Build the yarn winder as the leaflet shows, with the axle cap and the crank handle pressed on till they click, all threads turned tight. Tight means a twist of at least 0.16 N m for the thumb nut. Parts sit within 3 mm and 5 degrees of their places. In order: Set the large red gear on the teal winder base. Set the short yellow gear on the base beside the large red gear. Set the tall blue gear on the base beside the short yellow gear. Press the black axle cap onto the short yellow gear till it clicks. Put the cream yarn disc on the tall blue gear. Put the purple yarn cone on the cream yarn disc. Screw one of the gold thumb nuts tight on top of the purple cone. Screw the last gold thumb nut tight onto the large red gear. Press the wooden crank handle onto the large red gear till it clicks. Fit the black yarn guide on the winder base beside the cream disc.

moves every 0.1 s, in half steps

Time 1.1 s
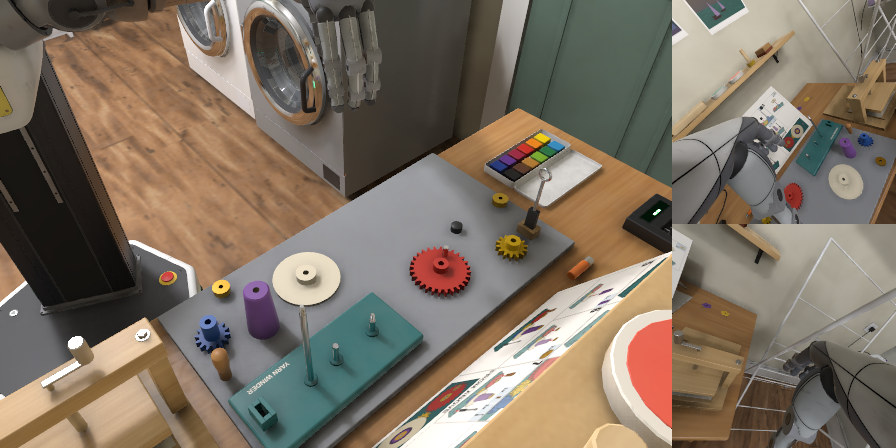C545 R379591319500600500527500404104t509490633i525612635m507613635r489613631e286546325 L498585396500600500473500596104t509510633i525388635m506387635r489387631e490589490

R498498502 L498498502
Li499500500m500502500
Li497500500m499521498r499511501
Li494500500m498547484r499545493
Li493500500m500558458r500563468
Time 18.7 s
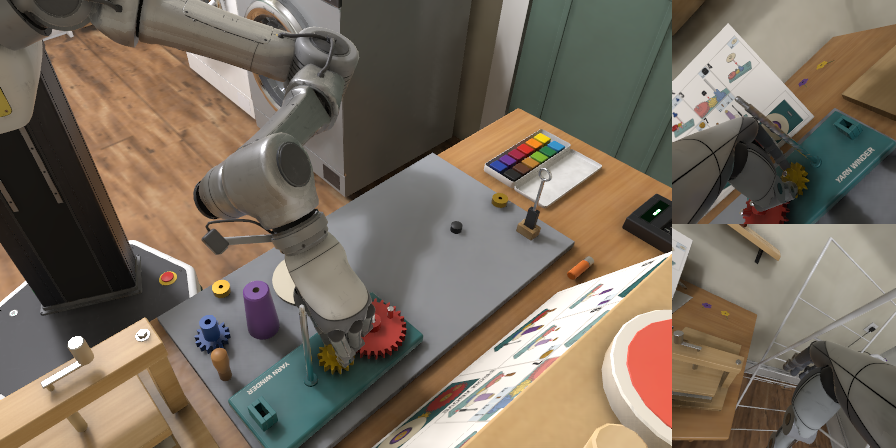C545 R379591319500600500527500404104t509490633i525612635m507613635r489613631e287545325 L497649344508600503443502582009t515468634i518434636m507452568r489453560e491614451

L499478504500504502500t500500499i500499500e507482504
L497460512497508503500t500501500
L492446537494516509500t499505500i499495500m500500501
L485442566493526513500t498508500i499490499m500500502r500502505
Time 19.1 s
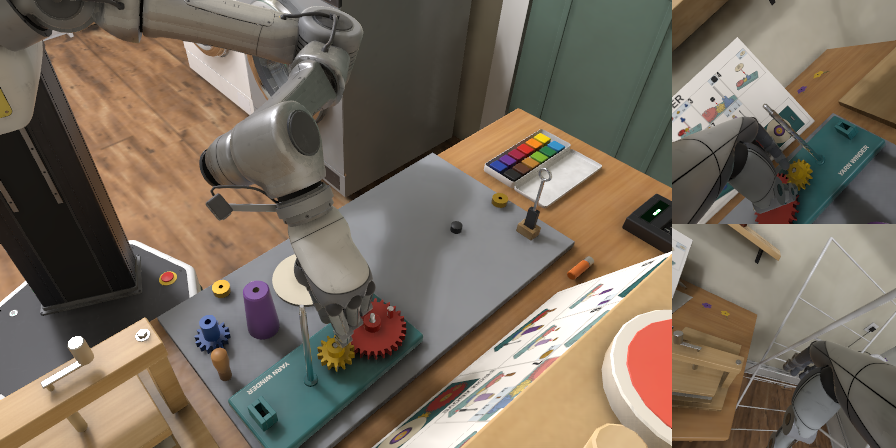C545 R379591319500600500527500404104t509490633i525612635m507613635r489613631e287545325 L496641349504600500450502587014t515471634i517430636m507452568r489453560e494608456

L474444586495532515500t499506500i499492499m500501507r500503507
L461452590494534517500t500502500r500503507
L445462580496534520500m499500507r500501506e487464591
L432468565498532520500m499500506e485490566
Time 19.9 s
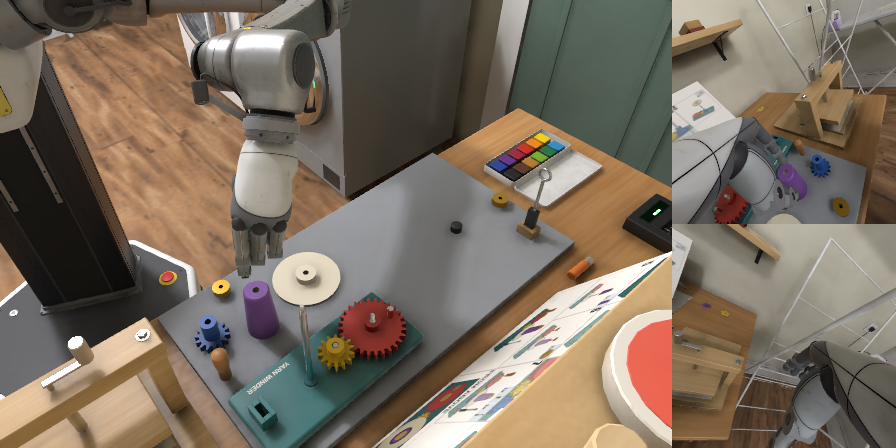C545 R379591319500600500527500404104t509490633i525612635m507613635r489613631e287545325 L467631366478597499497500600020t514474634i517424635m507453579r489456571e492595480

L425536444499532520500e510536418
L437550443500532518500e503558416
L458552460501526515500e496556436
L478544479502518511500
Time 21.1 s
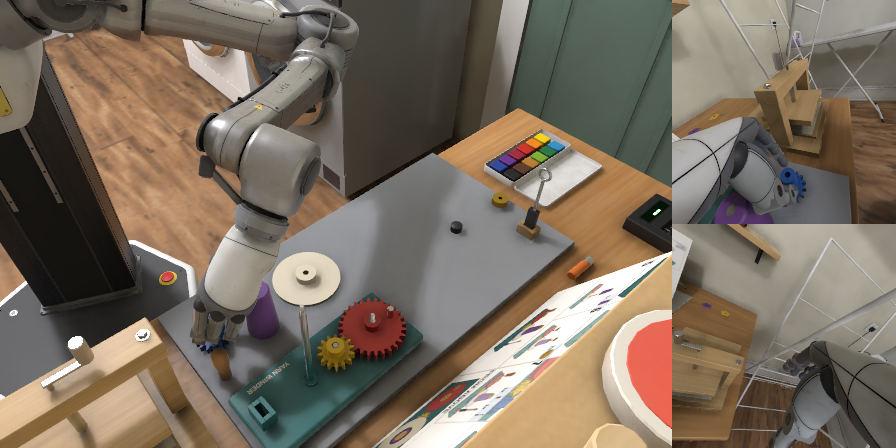C545 R379591319500600500527500404104t509490633i525612635m507613635r489613631e287545325 L456650355464593507520501598015t515471634i517427635m507453580r489456571e492610463

L498508502t501497500i500504500
Lt501497500
Lt501497500i500504500
Lt501497500i500504500
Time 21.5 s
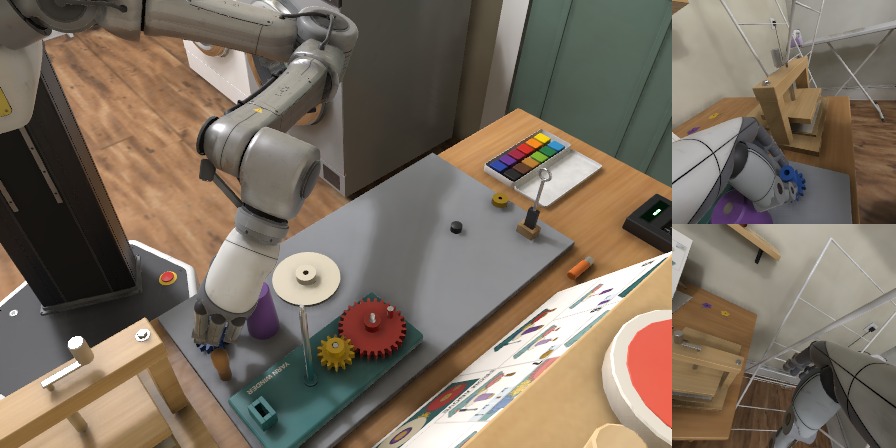C545 R379591319500600500527500404104t509490633i525612635m507613635r489613631e287545325 L456651355465593507520501598009t516468634i517431635m507453580r489456571e492611463

Lt501497500i500504500
Lt500499500i500505500
Lt500497499i500504499
Lt501489497i502511496m500500498r500500498
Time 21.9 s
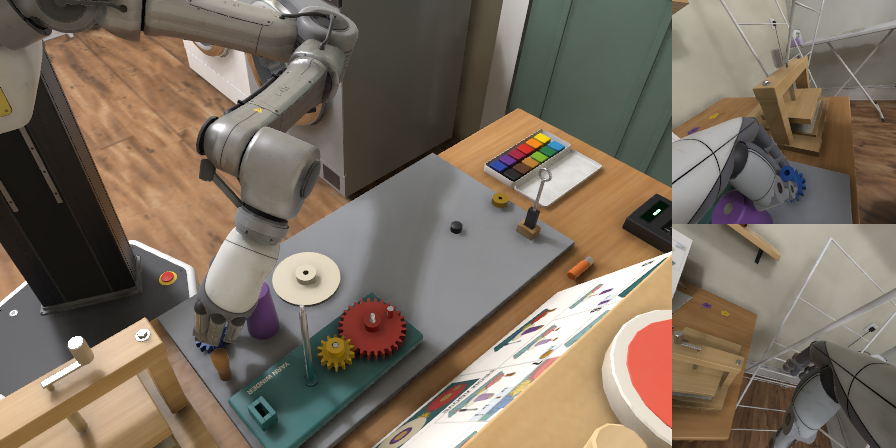C545 R379591319500600500527500404104t509490633i525612635m507613635r489613631e287545325 L456651355465593507520501598008t516467634i517433636m507453580r489456571e492611463

Lt502481494i503517493m500500496r500500497
Lt502480494i503517494r500500497
Lt502480493i502517494m500500497r500500497
Lt502480493m500500497r500500497
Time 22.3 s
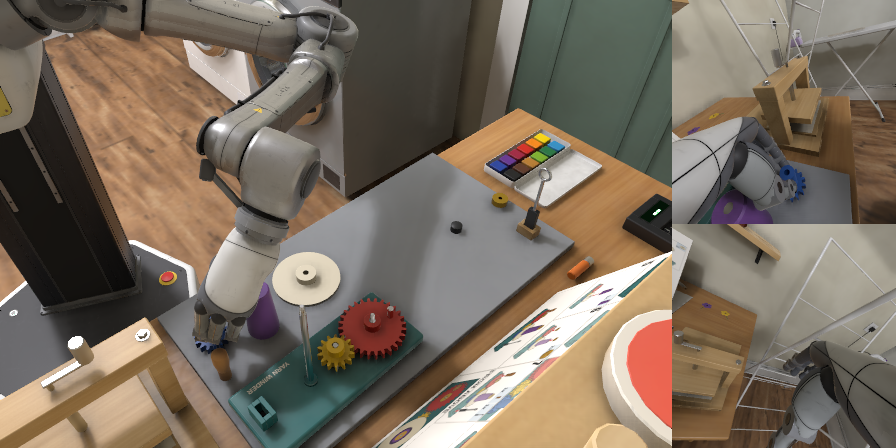C545 R379591319500600500527500404104t509490633i525612635m507613635r489613631e287545325 L456651355465593507520501598006t516465634i517434635m507453576r489456567e492611463

Lt501481494m500500497r500500497
Lt501482494m500500497r500499497
Lt501482494m500500497r500499497
L498494502t501482494m500500497r500499497
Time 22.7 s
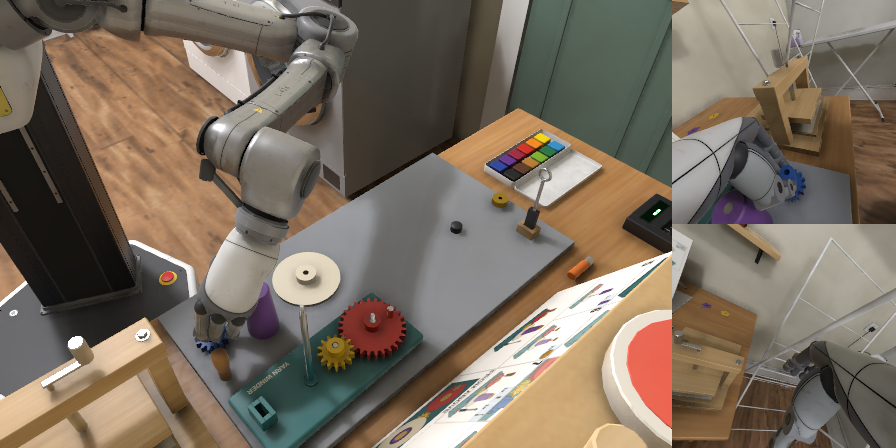C545 R379591319500600500527500404104t509490633i525612635m507613635r489613631e287545325 L456651355465593507520501598006t516465634i517434635m507453572r489455563e492611463

L500478502500496500500t501482494m500500497
L500458500498492500500t501482494m500500497r500499498
L504430499498488500500t501482494m500499498
L511410496500484500500t501482494m500499498r500499499
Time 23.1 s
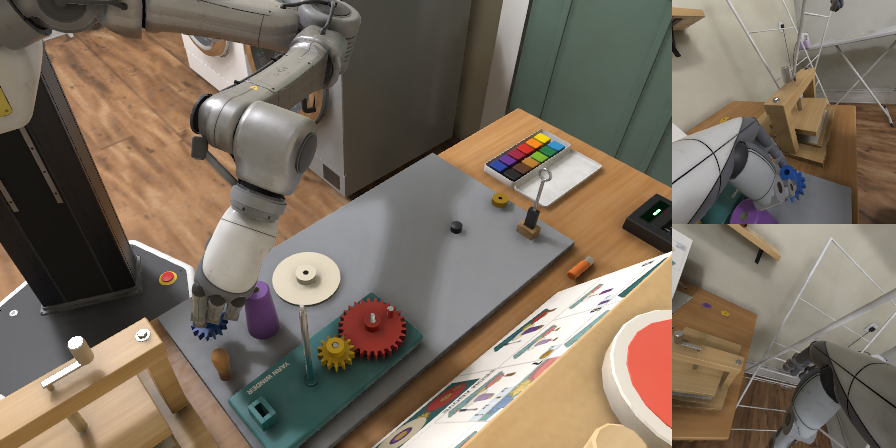C545 R379591319500600500527500404104t509490633i525612635m507613635r489613631e287545325 L457640355465593503513502599006t516465634i517434635m507452568r489454561e493607464

L518400492500480500500t501482494m500499499r500499499
L525402487500478502500t501482494
L535406483500478502500t501482494
L544412479500478500500t501482494
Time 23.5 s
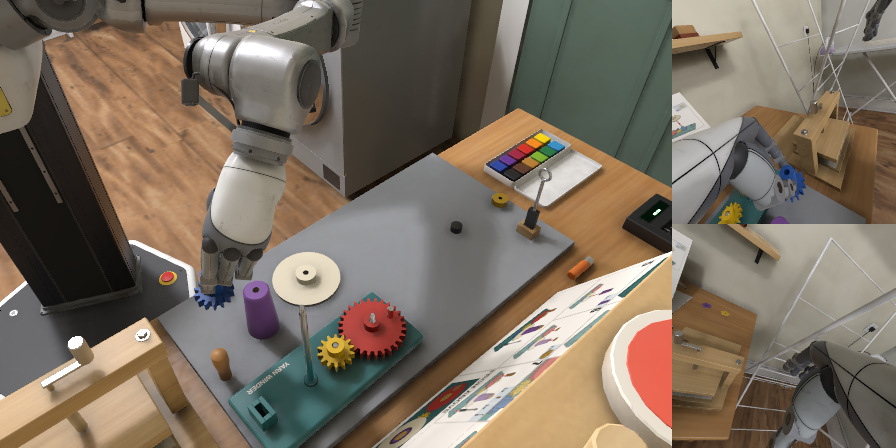C545 R379591319500600500527500404104t509490633i525612635m507613635r489613631e287545325 L462622352464593498499502600006t516465634i517434635m507452568r489454560e496595463

L553418475500478500500t501482494
L558424472500478500500t501482494
L565432468500476500500t501482494
L570442465500474498500t501482494
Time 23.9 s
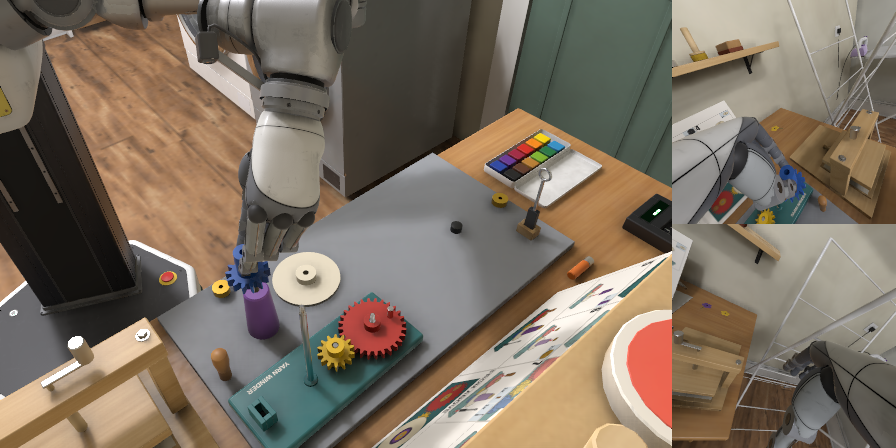C545 R379591319500600500527500404104t509490633i525612635m507613635r489613631e287545325 L478605344464593492480501598006t516465634i517434635m507452568r489453560e497586459

L572466465498472498500t501482494
L569492466498470498500t501482494
L544520479498476498500t501482494
L516534493498486498500t501482494
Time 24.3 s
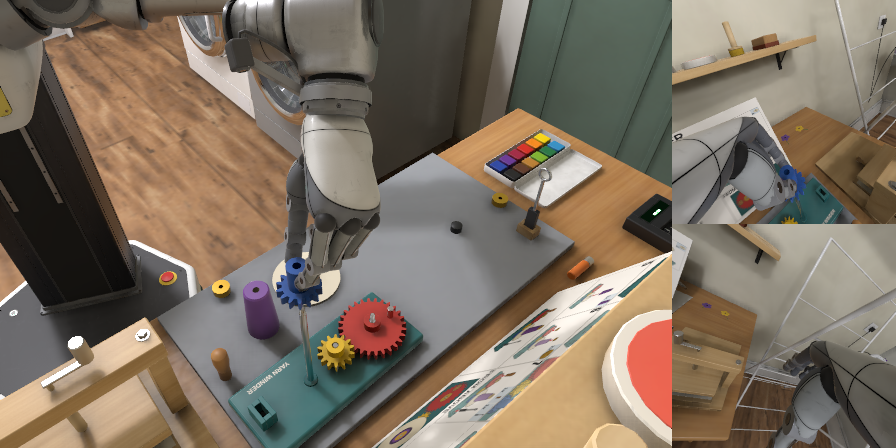C545 R379591319500600500527500404104t509490633i525612635m507613635r489613631e287545325 L490605338467593485462501593006t516465634i517434635m507452568r489453560e498585454

L500526500t500482494
L496508501500498500500t500482494
Lt500482494
Lt500482494
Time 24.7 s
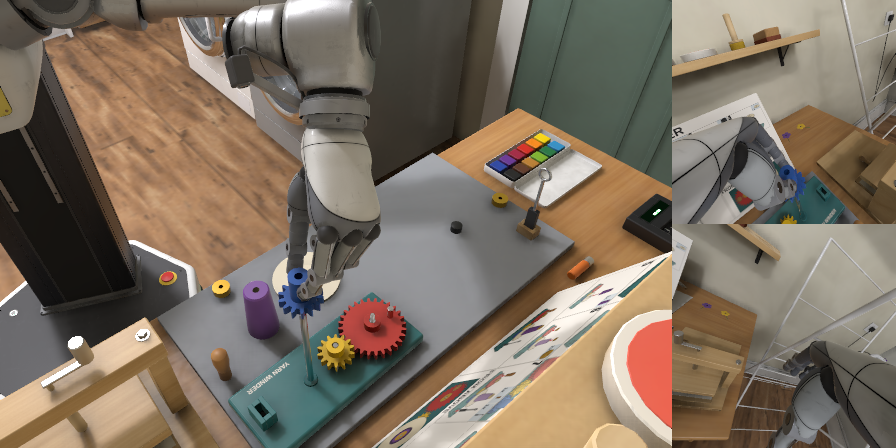C545 R379591319500600500527500404104t509490633i525612635m507613635r489613631e287545325 L490607338467593485461501592006t516465634i517434635m507452568r489453560e498587455

L498498502498502498500t500482494
L498500502498512498500t500482494
L496504499498520500500t500482494
L496506499498514500500t500482494
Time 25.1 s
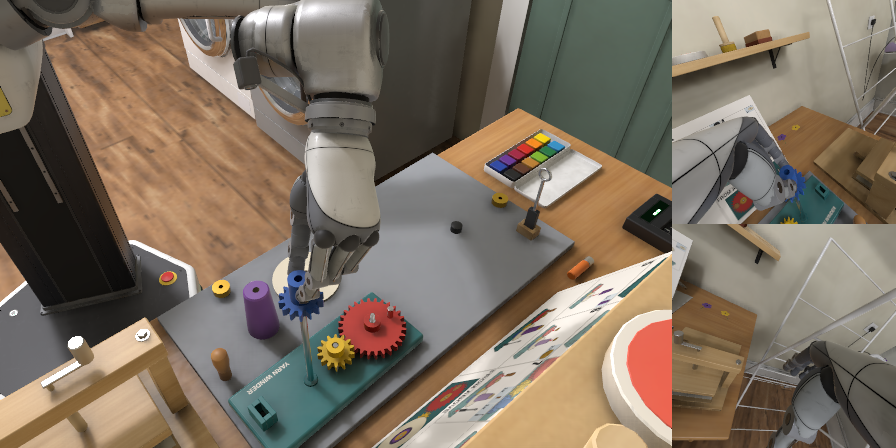C545 R379591319500600500527500404104t509490633i525612635m507613635r489613631e287545325 L490608338466593487470502595006t516465634i517434635m507452568r489453560e498588454

L498508502500506500500t500482494
L497508503t500482494
L497508503t500482494
L498508502t500482494
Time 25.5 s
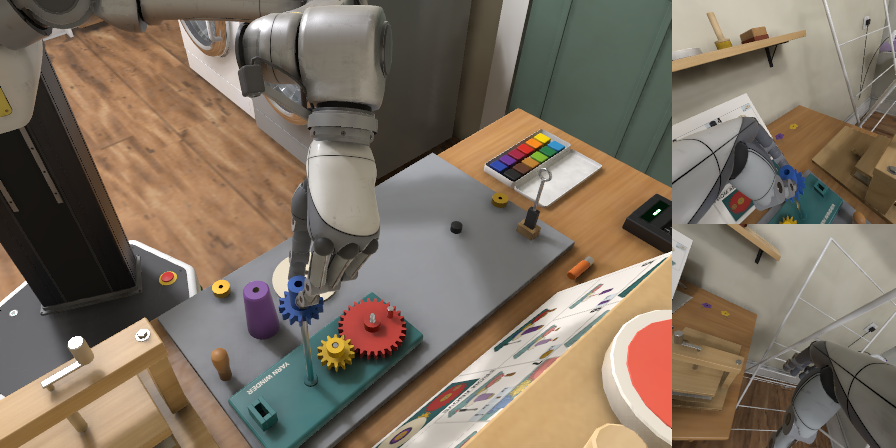C545 R379591319500600500527500404104t509490633i525612635m507613635r489613631e287545325 L490610338466593488471502596006t516465634i517434635m507452568r489453560e497589454

L498510502t500482494
L498510502t500482494
L498508502t500482494
L498506502t500482494
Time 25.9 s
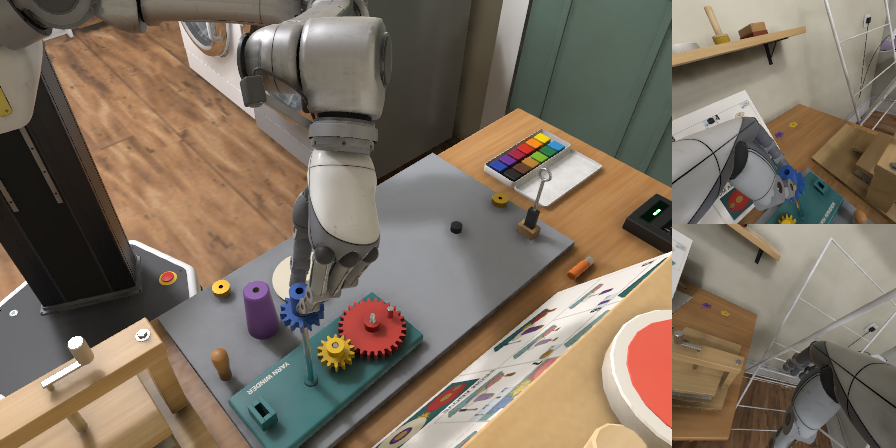C545 R379591319500600500527500404104t509490633i525612635m507613635r489613631e287545325 L490613338466593488471502596006t516465634i517434635m507452568r489453560e497590454

L498506502t500482494i503518493
L498504502t500482494
Lt500482494
Lt500482494
Lt500482494
L498500502t500482494
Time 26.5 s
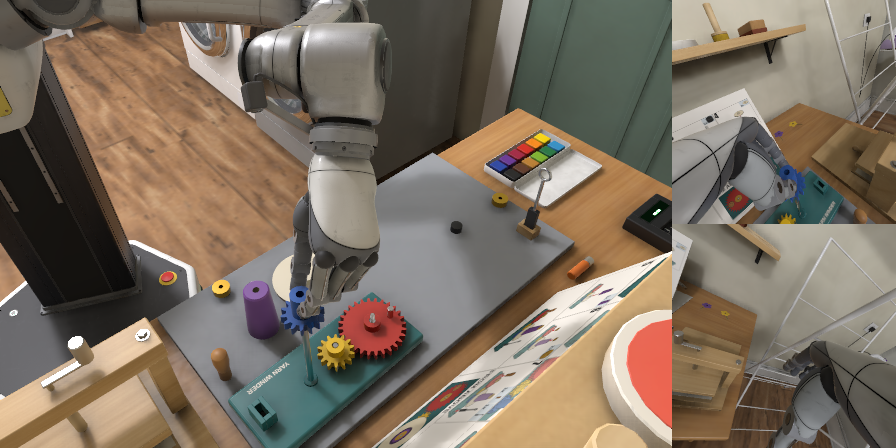C545 R379591319500600500527500404104t509490633i525612635m507613635r489613631e287545325 L490614338466593488471502596006t516465634i517434635m507452568r489453560e497591454

L498516502t500482494
L500536502t500482494
L500560502t500482494
L498580502t499482494
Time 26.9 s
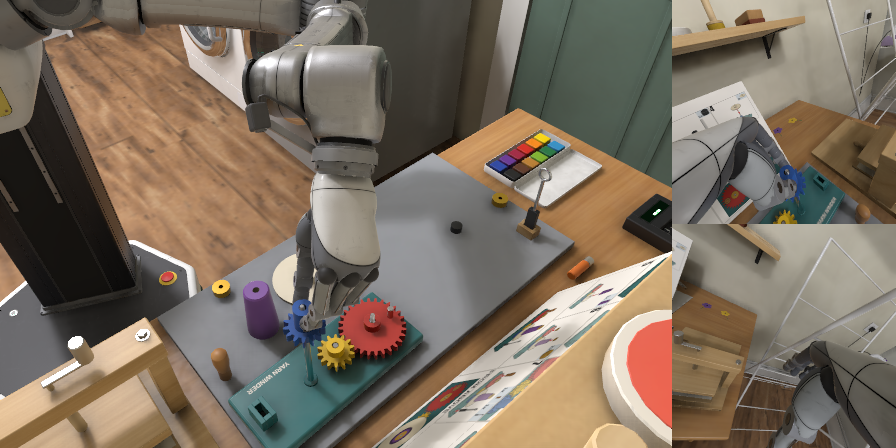C545 R379591319500600500527500404104t509490633i525612635m507613635r489613631e287545325 L490622337466593488471502596006t516465634i517434635m507452568r489453560e497595455

L498590502t499482494
L498586502t499482494
L497574503t499482494
L498560502t499482494
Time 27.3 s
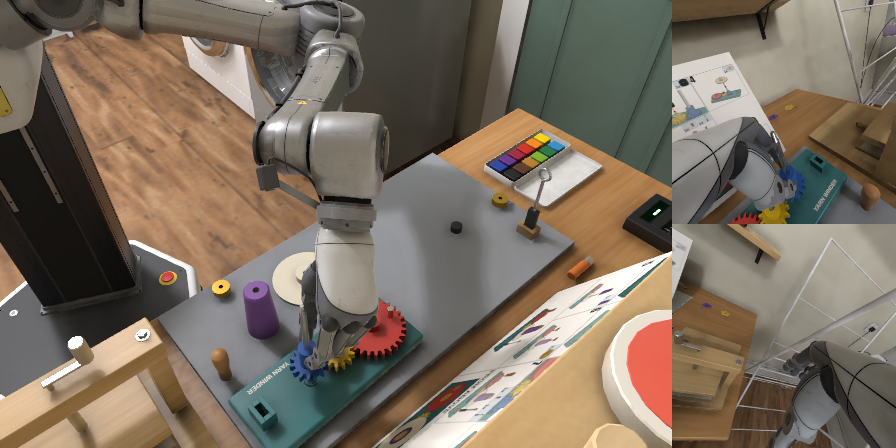C545 R379591319500600500527500404104t509490633i525612635m507613635r489613631e287545325 L490641337466593488471502596006t516465634i517434635m507452568r489453560e494605456

L498538502t499482494
L498518502t499482494
Lt499482494
Lt499482494
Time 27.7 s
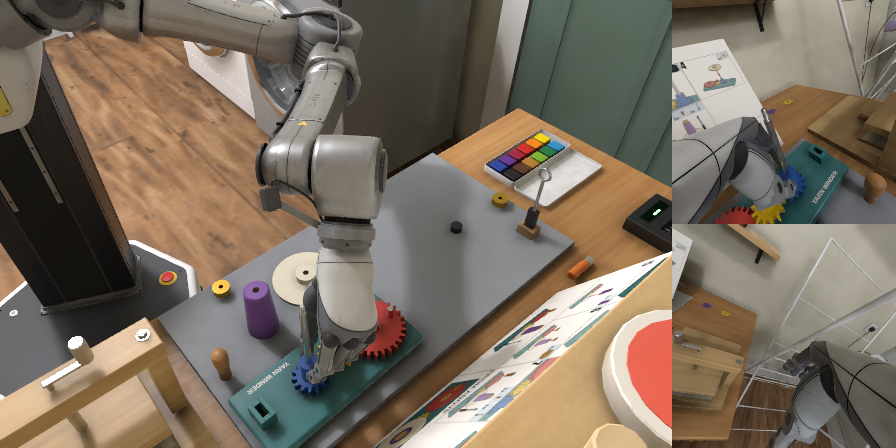C545 R379591319500600500527500404104t509490633i525612635m507613635r489613631e287545325 L490646337466593488471502596006t516465634i517434635m507452568r489453560e493608457

Lt499482494
L500500502t499482494
Lt499486496i502514496
L500498502t500495499i501505499
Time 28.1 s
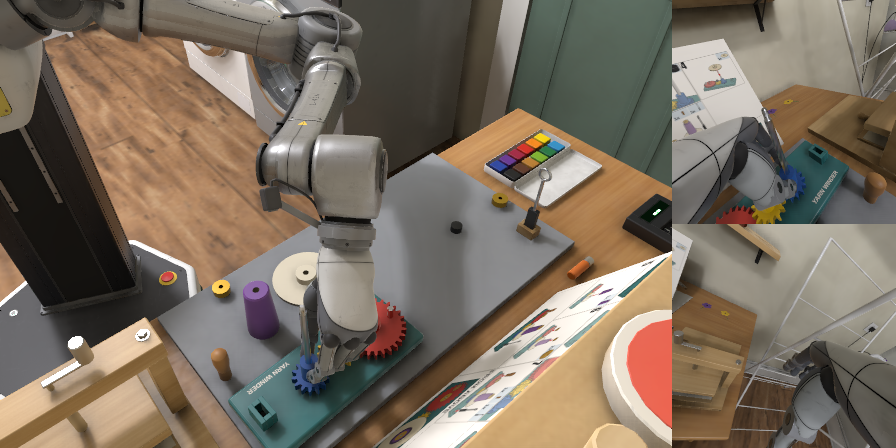C545 R379591319500600500527500404104t509490633i525612635m507613635r489613631e287545325 L490646337466593487471502596006t516465634i517434635m507452568r489453560e493608457

Lt500501500i500499500
hold
L500494502t500501500
L505476503i500499500
L516456512501500496500t500503500i500497500
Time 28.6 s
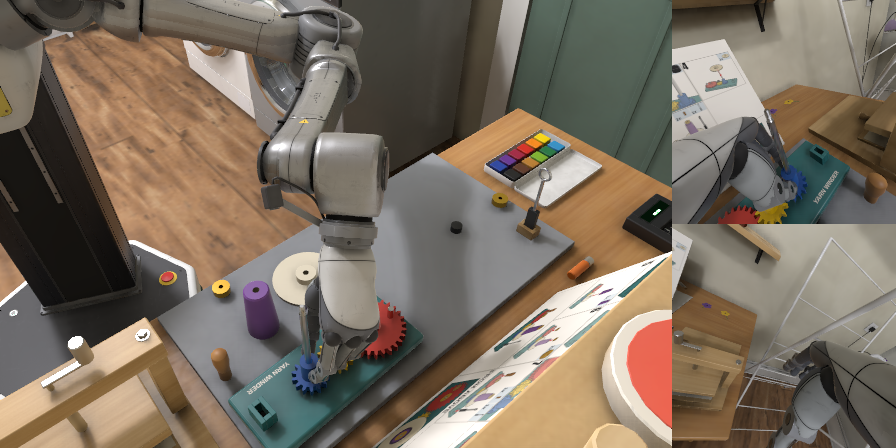C545 R379591319500600500527500404104t509490633i525612635m507613635r489613631e287545325 L490646338466593488471502596009t516467634i517432635m507452568r489453560e494607457

L535450535502500492500t499507500i500493500m500501503r500501503
L554456559503500488500m500501505r500501505
L563470576505502487500i499495500m500500507r500501507
L566484581505502487500m500500507r500501506
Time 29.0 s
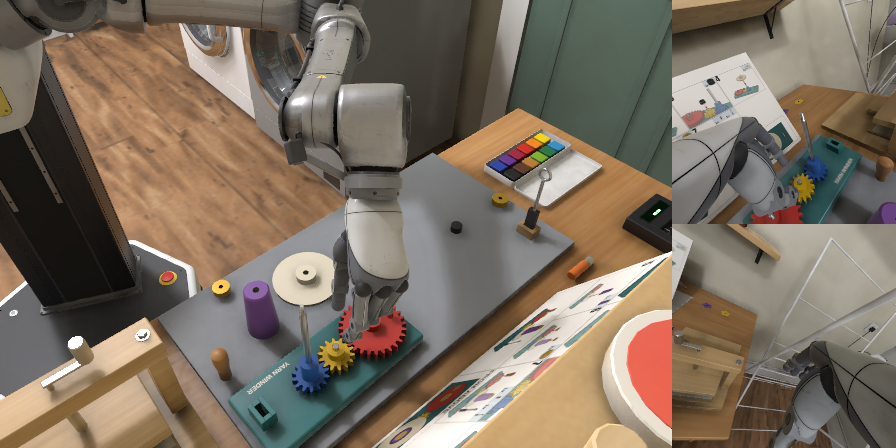C545 R379591319500600500527500404104t509490633i525612635m507613635r489613631e287545325 L502636349473596490471502596019t515474634i517425635m507453573r489455565e495595466

L565496583505500489500m500500503r500501505
L564504586505500489500m500500502r500502504e491476557
L564508586505502489500m500500502r500501503
L564510586507502489500
